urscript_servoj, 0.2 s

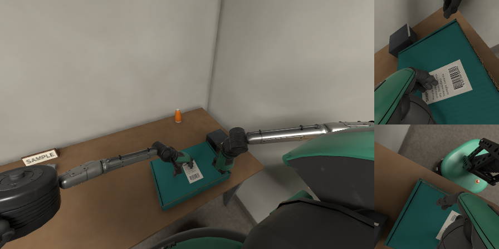R joints 72 90 -104 138 51 -63 -111, 319 -319 193, 76 -14 -63, -62 12 -77, 96, tips 15 -12 123, 24 106 124, 6 106 126, -10 40 66, -21 39 59. L joints 70 1 -109 68 87 -36 -12, 378 -159 86, -8 11 -99, -17 98 12, 83, tips 15 2 125, 21 -96 126, 4 -96 125, -12 -96 121, -28 -97 106. Torso joints 421. Base. Head -26 41. Camera 76 -36 688, 67 -33 -66, -43 -90 0
servoj([1.2506, 1.5658, -1.8232, 2.4011, 0.8847, -1.0944, -1.9376]) # right
rq_move(0) # right
set_thumb([0.015, -0.012, 0.123]) # right
set_index([0.024, 0.106, 0.124]) # right
set_middle([0.006, 0.106, 0.126]) # right
set_ring([-0.010, 0.040, 0.066]) # right
set_little([-0.021, 0.039, 0.059]) # right
servoj([1.2131, 0.0215, -1.8999, 1.1944, 1.5100, -0.6306, -0.2051]) # left
rq_move(34) # left
set_thumb([0.015, 0.002, 0.125]) # left
set_index([0.021, -0.096, 0.126]) # left
set_middle([0.004, -0.096, 0.125]) # left
set_ring([-0.012, -0.096, 0.121]) # left
set_little([-0.028, -0.097, 0.106]) # left
set_torso([0.421])
set_base([0.000, 0.000, 0.0000])
set_head([-0.4494, 0.7193])

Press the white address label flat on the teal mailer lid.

servoj([1.2515, 1.5633, -1.8223, 2.3968, 0.8888, -1.0941, -1.9404]) # right
set_middle([0.006, 0.107, 0.125]) # right
servoj([1.2032, 0.0064, -1.8928, 1.1497, 1.5296, -0.6492, -0.2356]) # left
rq_move(28) # left
set_thumb([0.015, 0.003, 0.125]) # left
set_middle([0.001, -0.100, 0.126]) # left
set_little([-0.028, -0.097, 0.107]) # left
